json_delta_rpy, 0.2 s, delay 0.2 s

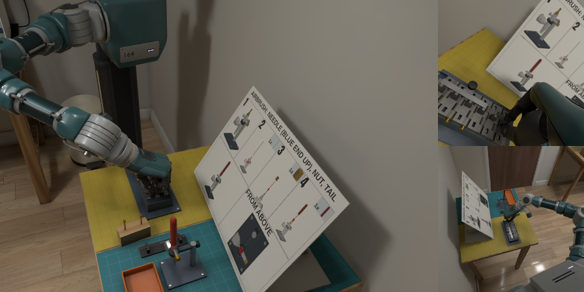R 561 -147 61, 2 6 -100, 23 97 6, 0, tips 15 35 125, 17 52 126, 7 44 65, -10 42 58, -22 41 53. Camera 1161 -407 703, -64 47 -61, 55 83 7

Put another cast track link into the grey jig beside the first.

{"arm": {"position": {"x": 0.0, "y": -0.2, "z": 0.0}, "grip": 0.12, "thumb": {"thumb_x": -0.4, "thumb_y": -5.7, "thumb_z": -1.0}, "index": {"index_x": -2.0, "index_y": 13.8, "index_z": -1.4}, "middle": {"middle_x": 0.0, "middle_y": -1.0, "middle_z": 5.1}, "ring": {"ring_x": 0.2, "ring_y": -0.4, "ring_z": 4.4}}}
